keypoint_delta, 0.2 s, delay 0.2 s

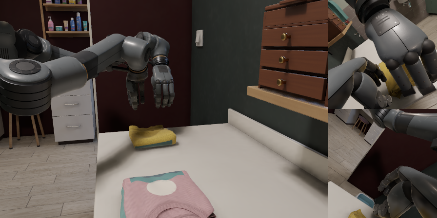R -107 203 914, 3 100 8, -17 -8 98, 31, tips 17 23 123, 26 71 125, 6 71 125, -15 71 121. L -21 202 930, -6 100 0, -28 -2 96, 31, tips 17 -23 123, 26 -71 125, 6 -70 124, -15 -71 121. Base. Camera 310, 0 24 97, 100 1 0

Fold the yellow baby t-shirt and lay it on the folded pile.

R504500482499500504500501495t500501500i500498500m500498500r500498500 L504501480502499499499500508t500499500i500503500m500501500r500502500
